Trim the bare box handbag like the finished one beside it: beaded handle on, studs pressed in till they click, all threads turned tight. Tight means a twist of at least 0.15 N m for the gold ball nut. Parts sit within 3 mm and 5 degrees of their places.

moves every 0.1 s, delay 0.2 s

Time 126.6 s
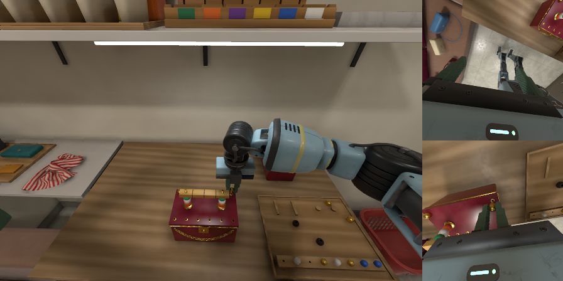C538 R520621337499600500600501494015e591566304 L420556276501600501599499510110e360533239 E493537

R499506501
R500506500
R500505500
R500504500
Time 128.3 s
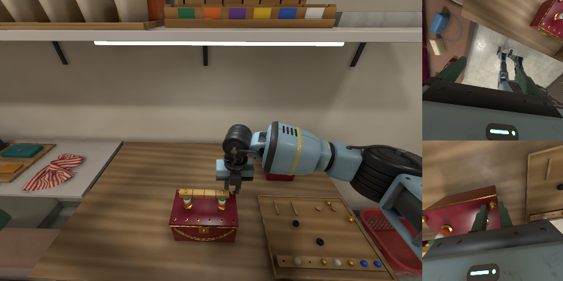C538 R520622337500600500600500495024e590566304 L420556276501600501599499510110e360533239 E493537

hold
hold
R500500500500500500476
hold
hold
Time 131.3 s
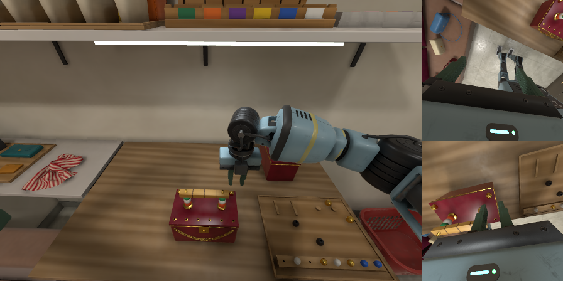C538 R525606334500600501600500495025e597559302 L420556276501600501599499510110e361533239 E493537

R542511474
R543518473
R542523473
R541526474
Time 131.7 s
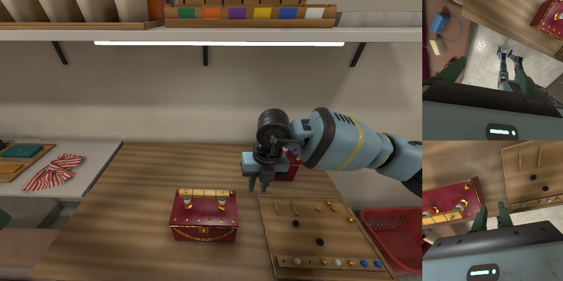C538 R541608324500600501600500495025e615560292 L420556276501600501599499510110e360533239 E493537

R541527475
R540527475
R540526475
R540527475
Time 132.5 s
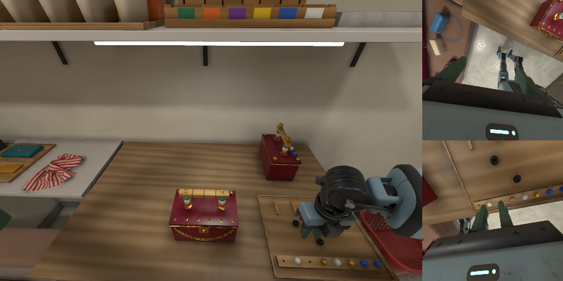C538 R577632301500600501600500495025e641561257 L420556276501600501599499510110e360533239 E493537

R519518488
R511514494
R504510498
R501506500
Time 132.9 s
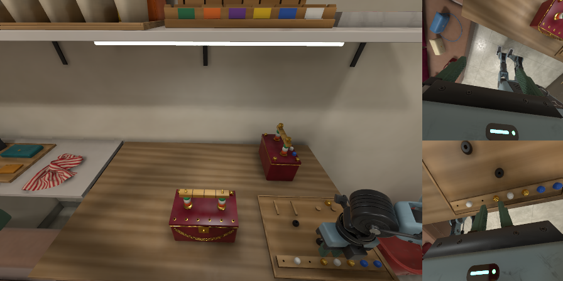C537 R587641294500600501600500495025e644559249 L420556276501600501599499510110e360533239 E493537

hold
hold
hold
R500500500500500501500
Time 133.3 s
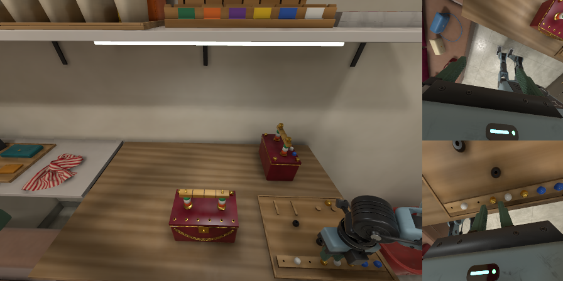C538 R588643294500600501600500495025e644559249 L420556276501600501599499510110e360533239 E493537

hold
hold
hold
R500508500
R500517500
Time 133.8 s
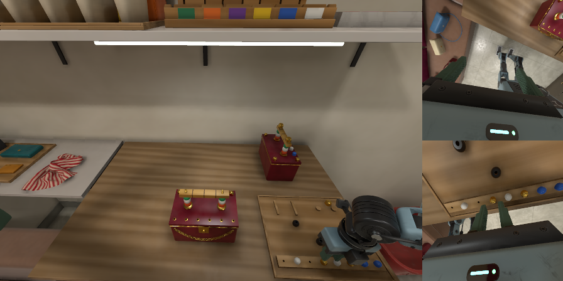C538 R588643294500600501600500495025e644559249 L420556276501600501599499510110e360533239 E493537

R500519499
R500517500
R500513500
R500509500
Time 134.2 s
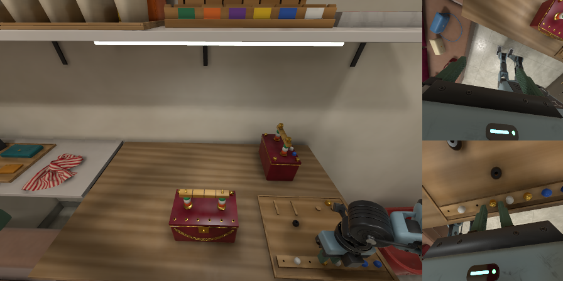C538 R588649294500600500600501495025e643562251 L420556276501600501599499510110e360533239 E493537

hold
hold
R500500500
hold
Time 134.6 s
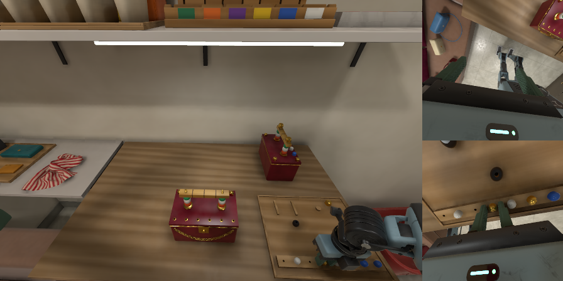C538 R588653294499600501600501495025e643563251 L420556276501600501599499510110e360533239 E493537

R500500500500500500475
hold
hold
hold
R500498500
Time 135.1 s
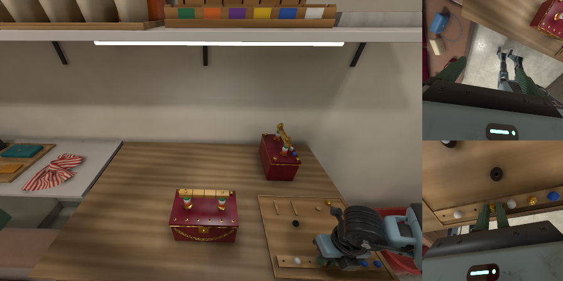C538 R588653294499600501600501495015e643563251 L420556276501600501599499510110e360533239 E493537

R499487500
R497474501
R488468502
R476469504e495497514
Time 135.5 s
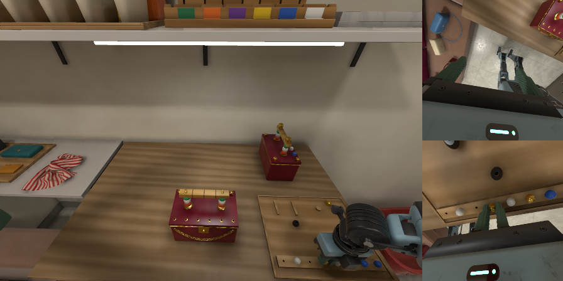C538 R587647294499600501600501495015e643561250 L420556276501600501599499510110e360533239 E493537

R463472507
R455475509
R451479508
R450480509
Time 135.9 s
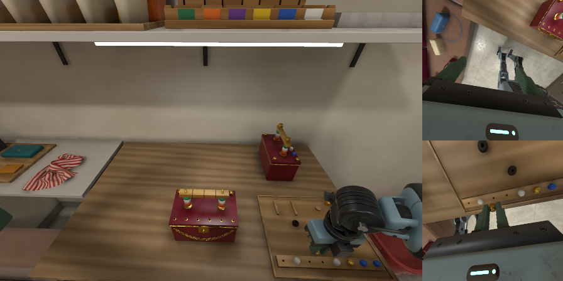C537 R572634297500600501600500495015e639563261 L420556276501600501599499510110e360533239 E493537

R450481509e466508546
R450482509499500500500e462505546
R449482509e458504543
R449482509500500500500e455502539
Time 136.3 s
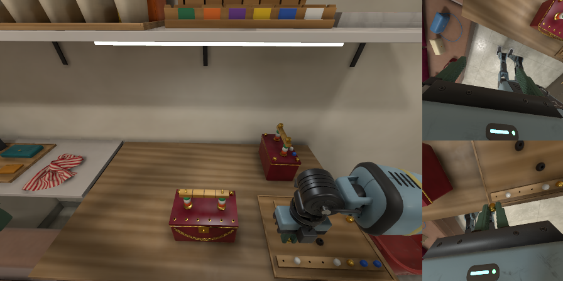C537 R550625301500600500600500495015e625566281 L420556276500600501599500510110e360533239 E493537

R449483509
R449486509
R448488510
R447491510
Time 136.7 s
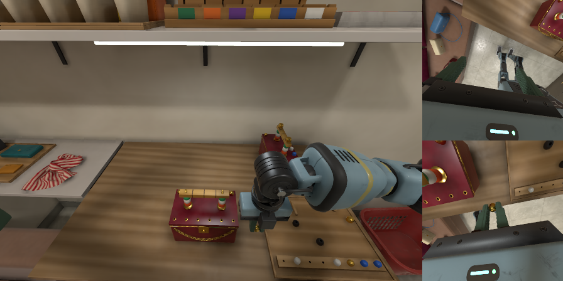C538 R527618306500600500600500495015e604567298 L420556276500600501599499510110e360533239 E493537

R446494510
R446497509
R447499509
R448500510501500500500
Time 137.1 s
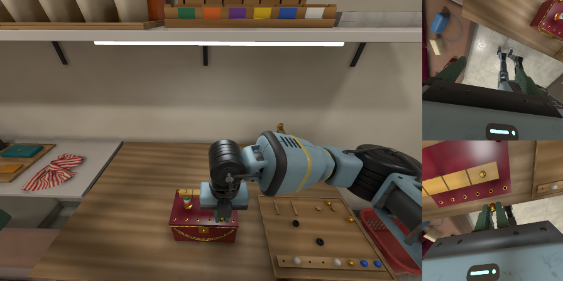C538 R503615310500600499600500495015e581567307 L420556276500600501599500510110e361533239 E493537

R451501509
R456503508
R465506507501500501500
R474508506
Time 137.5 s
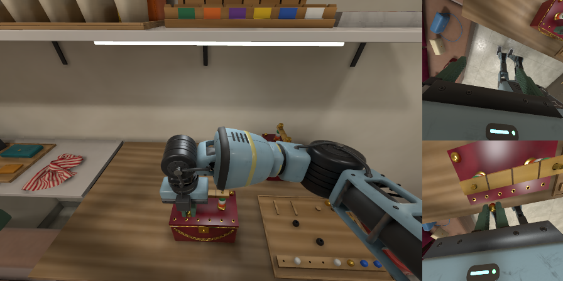C538 R482615314501600499600499495015e559566308 L420556276500600501599499510110e361533239 E493537

R485509503
R494509501
hold
R500502500
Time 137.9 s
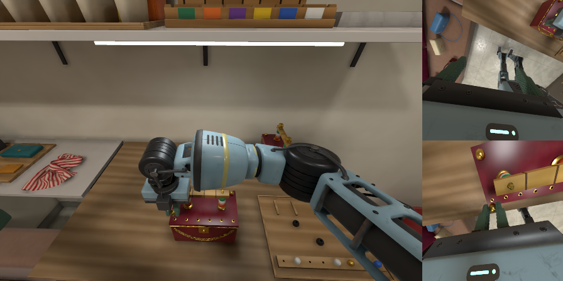C538 R474619316500600500600500495015e551567307 L420556276501600501599499510110e361533239 E493537

hold
R500500500
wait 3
R500504500
R500508501
R500509500
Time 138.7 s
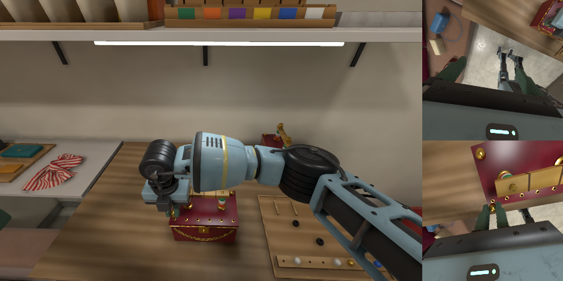C538 R474619316500600500600500495015e551568307 L420556276501600501599499510110e360533239 E493537

R500508500
R500507500
R500506500500501500500
R500505500
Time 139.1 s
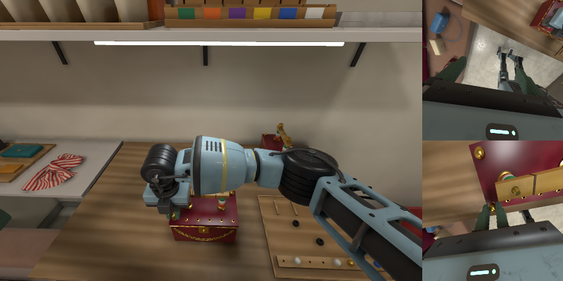C538 R474623316500600500600500495015e551570307 L420556276501600501599499510110e360533239 E493537

R500505500
hold
hold
hold
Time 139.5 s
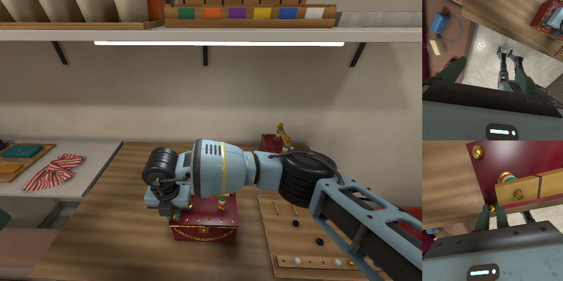C538 R474625316500600500600500494015e551571306 L420556276501600501599499510110e360533239 E493537

R500500500500500500510
R500500500500500500509
hold
hold
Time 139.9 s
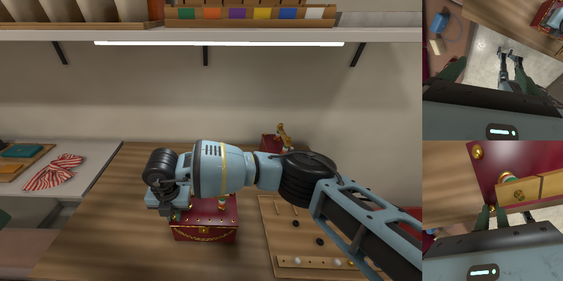C538 R474625316500600500600500494024e551571306 L420556276501600501599499510110e360533239 E493537

R500497500
R500493500
R500491500
R500492500
R500495500
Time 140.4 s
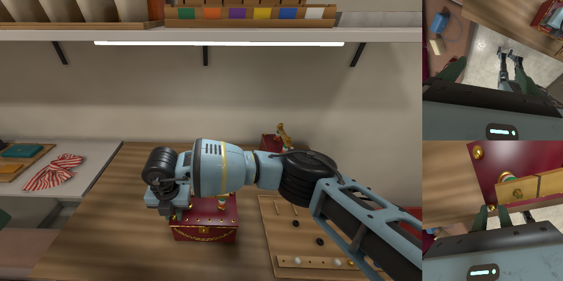C538 R474623316500600500600500494024e551569307 L420556276501600501599499510110e360533239 E493537

hold
hold
R500500500500500500476
hold
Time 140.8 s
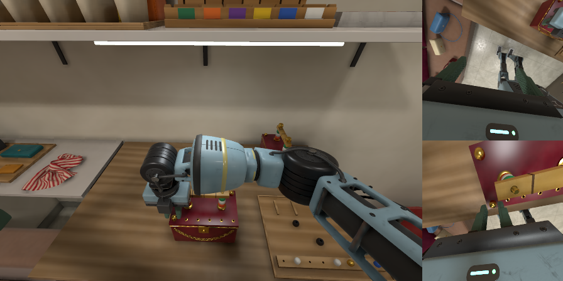C538 R474621316500600500600500494024e551569307 L420556276501600501599499510110e360533239 E493537

hold
hold
R500501500
R500503500
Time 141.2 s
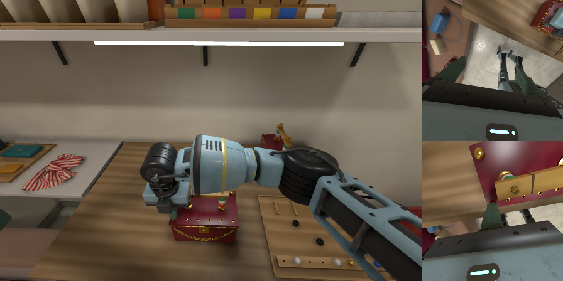C538 R474621316500600500600500494000e551569307 L420556276501600501599499510110e360533239 E493537

R500506500
R500508500
R500509500
R500511500
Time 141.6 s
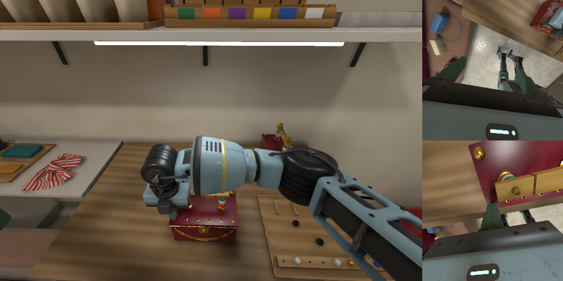C537 R474622316499600500600501494000e551569307 L420556276501600501599499510110e360533239 E493537

R500513500
hold
hold
R500508500
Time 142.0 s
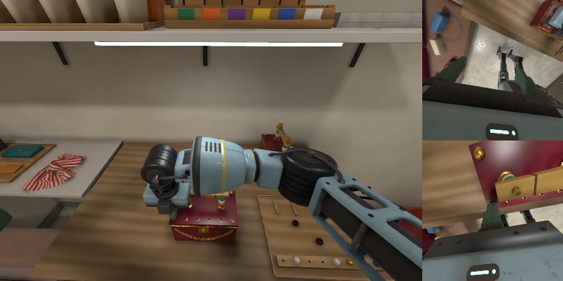C537 R473623317499600500600501494000e551569307 L420556276500600501599499510110e360533239 E493537

R500504500
R500500500
R500497500
R500496500
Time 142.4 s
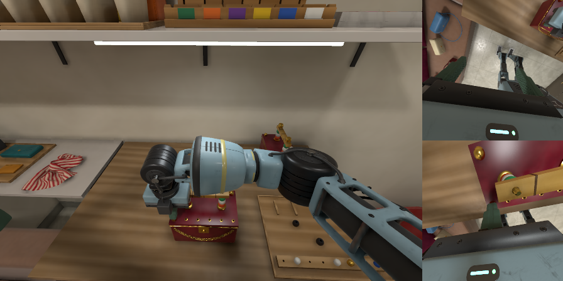C538 R474622316500600500600500494000e551569307 L420556276501600500599499510110e360533239 E493537

hold
hold
R500500500
R501499500500500500525
R506491499
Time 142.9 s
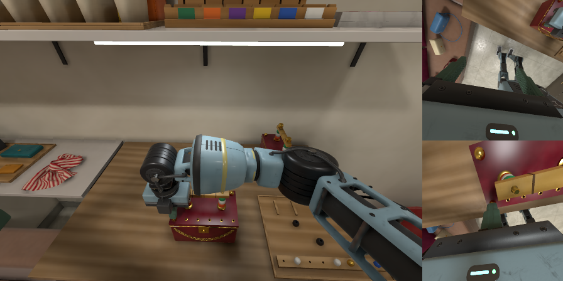C538 R474621316500600500600500494000e551569307 L420556276501600501599499510110e360533239 E493537

R514483498
R527484496
R539490494
R548495493
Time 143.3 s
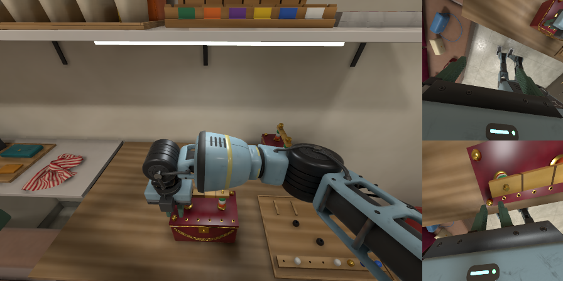C538 R478617315499600500600501494025e558566308 L420556276501600501599499510110e361533239 E493537

R552498492
R553502492
R553504492
R553506492
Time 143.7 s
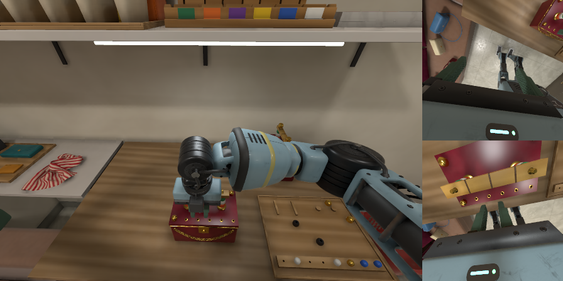C538 R500615312499600501600501494025e580566307 L420556276501600501599499510110e360533239 E493537

R552508492
R552510492
R552511492
R552511492
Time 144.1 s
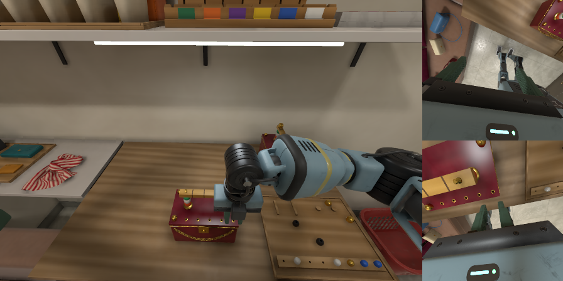C538 R523618308499600501600501494025e603567298 L420556276501600501599499510110e360533239 E493537

R552511492
R552512492499500500500
R552512492
R551512493
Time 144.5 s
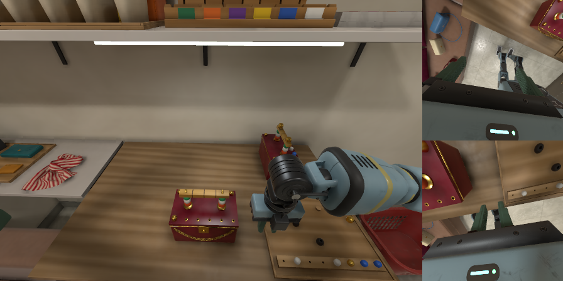C538 R546623304499600501600501494025e624566282 L420556276501600501599499510110e360533239 E493537

R551512493
R551512493
R551511492
R552511492
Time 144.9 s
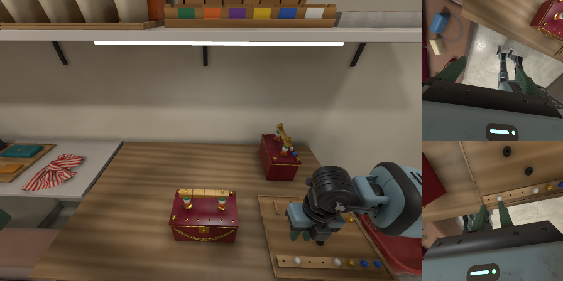C538 R569628300499600500600501494025e639562262 L420556276501600501599499510110e360533239 E493537

R552512493
R552512493
R550512493
R547511494
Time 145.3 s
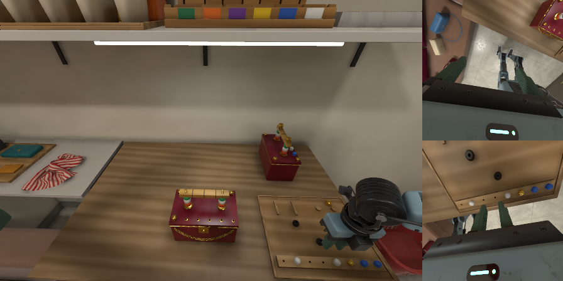C537 R592633297499600500600501494025e646554242 L420556276501600501599499510110e360533239 E493537

R542511494
R533511495
R525511497
R515510498
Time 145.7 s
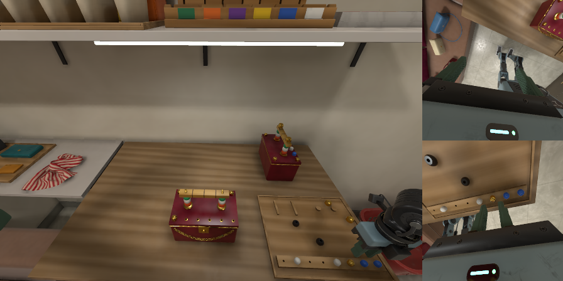C537 R612639293499600500600501494025e647549233 L420556276501600501599499510110e360533239 E493537

R506509499
hold
R500502500
hold
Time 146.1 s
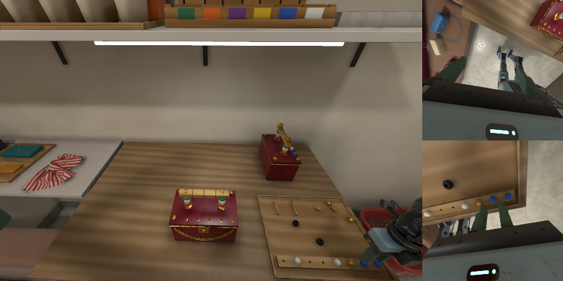C538 R618643292499600500600501494025e647549232 L420556276501600501599499510110e360533239 E493537

hold
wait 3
R500508500
R500516500
R500519500
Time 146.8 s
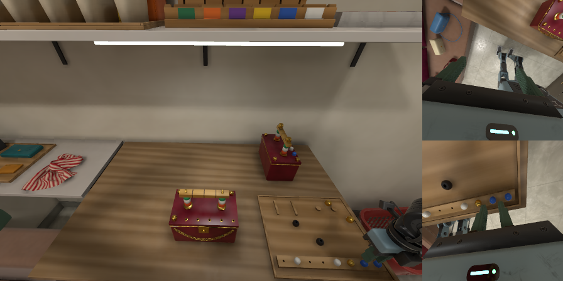C537 R618644293500600500600500494025e647549233 L420556276501600501599499510110e361533239 E493537

R500517499
R501513499
R500508500501500500500
R500504500
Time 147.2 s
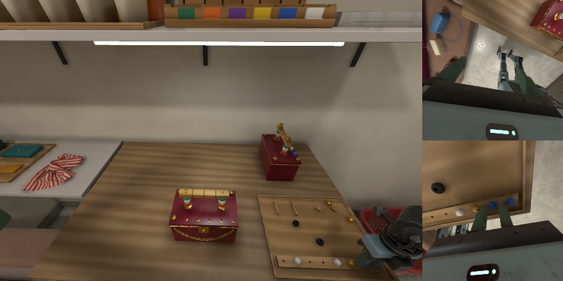C538 R618652292500600500600500494025e647552236 L420556276501600501599499510110e360533239 E493537

hold
hold
R500500500500500500475
hold
hold
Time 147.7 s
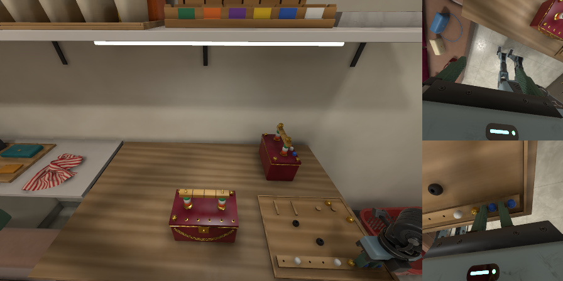C538 R618653293500600501600500494025e647552236 L420556276501600501599499510110e360533239 E493537

hold
R500498500
R499488500
R497476501
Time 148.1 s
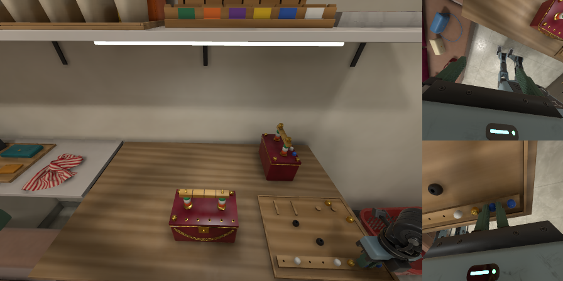C538 R618653293500600501600500494015e647552236 L420556276501600501599499510110e360533239 E493537

R489472502
R478475503
R465478505
R455481508
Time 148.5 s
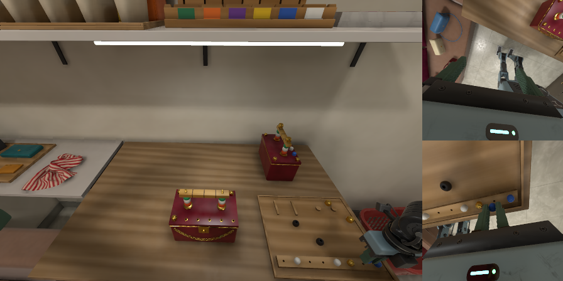C537 R614643293500600501600500494015e647550234 L420556276501600501599499510110e360533239 E493537

R451484508
R449486508
R449487508e488515539
R449488508e484514543
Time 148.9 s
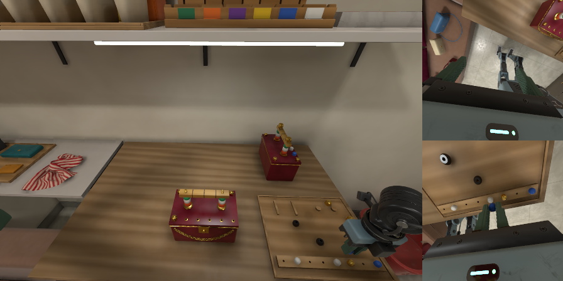C538 R595635296500600501600500494015e645556245 L420556276500600501599499510110e360533239 E493537

R449487508e480513545
R449488507499500500500
R449486508
R449487507
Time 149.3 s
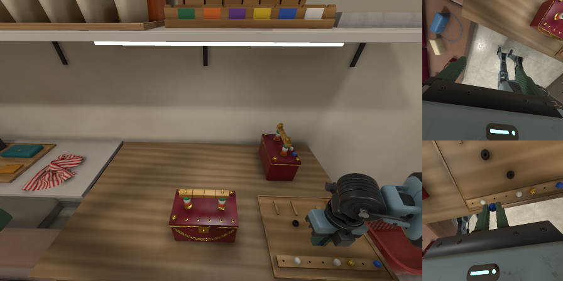C538 R572629300500600501600500494015e637562265 L420556276500600500599499510110e360533239 E493537

R450487508
R450487508e461504541
R449488508
R449489508
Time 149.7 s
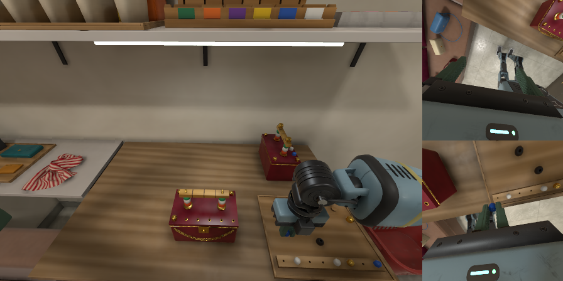C538 R549623304500600500600500494015e621566285 L420556276500600501599499510110e360533239 E493537

R448490508
R448491508
R448493508
R448495508
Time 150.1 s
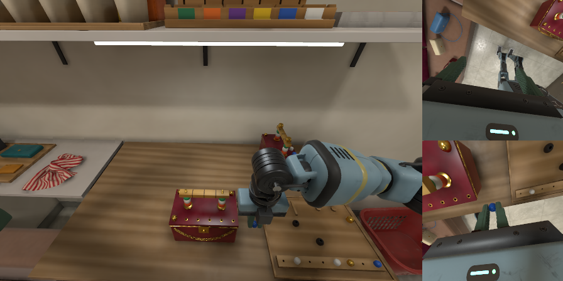C538 R526618308500600500600500494015e600567300 L420556276500600501599500510110e360533239 E493537

R448497508
R449499508
R453501508
R458502507
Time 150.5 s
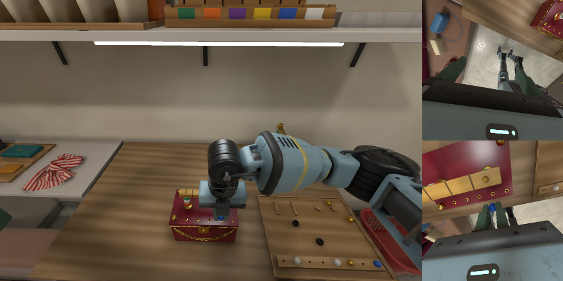C538 R503616312500600500600500494015e577568307 L420556276500600501599500510110e360533239 E493537

R466504505
R474505504
R485507503
R494507501
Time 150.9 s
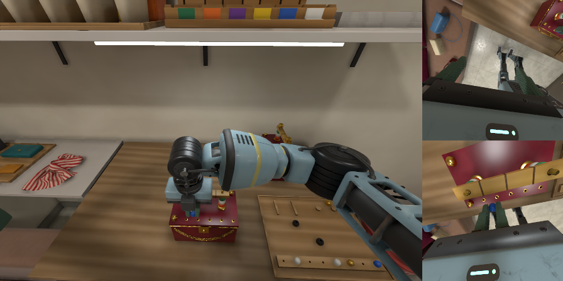C538 R486617315500600499600500494015e562568308 L420556276500600501599499510110e361533239 E493537

R498505500
hold
hold
hold
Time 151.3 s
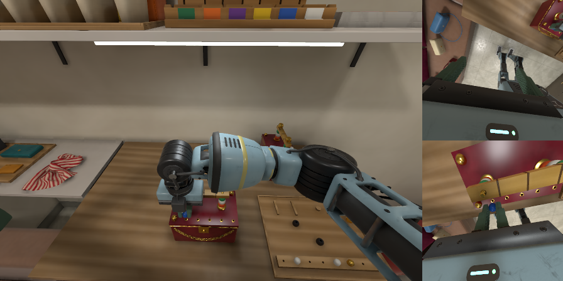C538 R483619315500600500600500494015e560569308 L420556276501600501599499510110e360533239 E493537

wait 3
R500504500
R501508501
R501509501
R500508500
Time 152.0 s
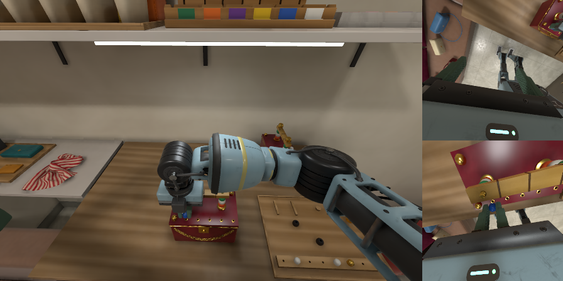C538 R483621316500600500600500494015e560570308 L420556276501600501599499510110e360533239 E493537

R499506500
R500505500
R500505500
R500505500
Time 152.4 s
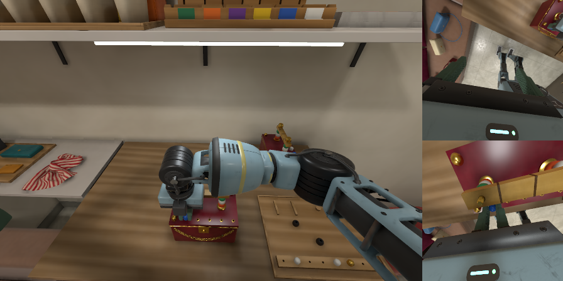C538 R483624316500600500600500494015e560571307 L420556276501600501599499510110e360533239 E493537

hold
hold
hold
R500500500500499500510
R500500500500499500509
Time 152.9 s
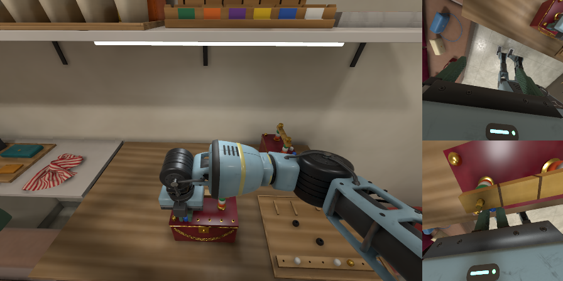C538 R483625316500600500600500494015e560572307 L420556276501600501599499510110e360533239 E493537

hold
hold
R500498500
R500493500
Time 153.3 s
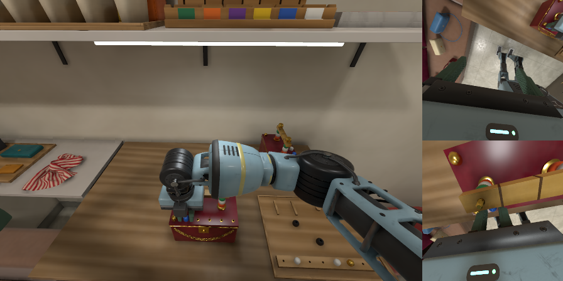C538 R483625316500600500600500495024e560572307 L420556276501600501599499510110e360533239 E493537

R500491500
R500492500
R500495500
hold
